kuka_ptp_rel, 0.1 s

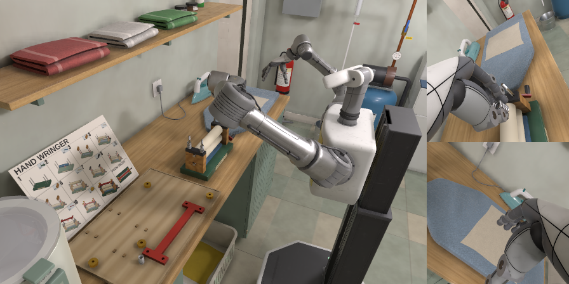R joints -15 83 55 127 91 -94 29, 412 -534 1106, 0 0 -100, 100 0 0, 104, tips 9 -10 133, 25 112 135, 7 113 135, -11 113 131. L joints 120 49 -94 113 117 -35 7, 547 -74 1092, 0 -5 -100, -25 97 -5, 8, tips 16 -37 134, 26 -61 135, 7 -62 135, -11 -46 60. Torso joints 624. Base. Camera 164 1111 1747, 28 -79 -54, -93 -35 3

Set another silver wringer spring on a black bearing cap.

R: PTP_REL {A1 0.02, A2 0.09, A3 -0.05, A4 0.04, A5 0.01, A6 0.03, A7 0.10}
L: PTP_REL {A1 1.71, A2 -2.60, A3 -1.80, A4 -1.09, A5 -2.66, A6 1.58, A7 5.90}
L: GRIP(0.0)
